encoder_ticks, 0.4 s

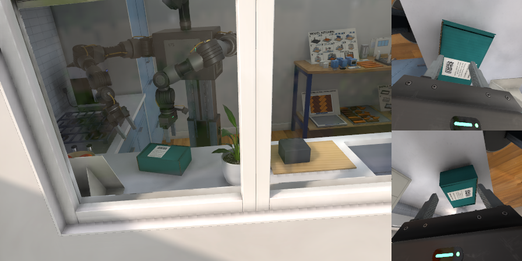R joints 96 35 -116 98 -45 14 64, 539 -171 181, -1 43 -90, -100 -1 0, 91. L joints 97 3 -115 89 -65 7 86, 517 46 159, 1 0 -100, 100 0 1, 60. Torso joints 936. Base. Camera 1636 615 779, -84 -33 -43, -32 94 -9
3143,2451,733,3165,1535,2205,2781,91,3147,2086,736,3062,1310,2123,3024,60,936,0,0,2048

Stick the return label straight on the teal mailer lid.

3144,2451,733,3165,1534,2206,2781,91,3202,2269,728,3270,1302,2093,3031,60,936,0,0,2048
